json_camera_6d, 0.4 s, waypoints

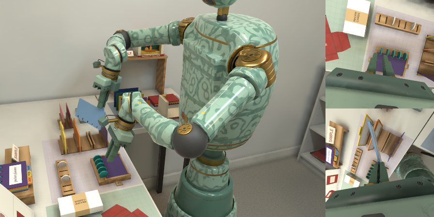R -238 -15 1214, -32 88 34, 44 -18 88, 4. L -183 167 1077, -41 87 27, -39 -43 81, 16. Base. Camera 1546, 8 -89 -44
{"right": {"position": [-0.238, -0.015, 1.214], "rotation": [-0.839, -0.431, 0.333, 0.443, -0.183, 0.878], "gripper": 0.004}, "left": {"position": [-0.183, 0.167, 1.077], "rotation": [-0.823, -0.225, -0.521, -0.395, -0.434, 0.810], "gripper": 0.016}, "base": [0.000, 0.000, 0.000]}

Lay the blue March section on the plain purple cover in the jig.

{"right": {"position": [-0.232, -0.005, 1.202], "rotation": [-0.891, -0.441, -0.105, 0.005, -0.243, 0.970], "gripper": 0.000}, "left": {"position": [-0.161, 0.147, 1.065], "rotation": [-0.906, 0.057, -0.420, -0.400, -0.440, 0.804], "gripper": 0.000}, "base": [0.000, 0.000, -0.001]}
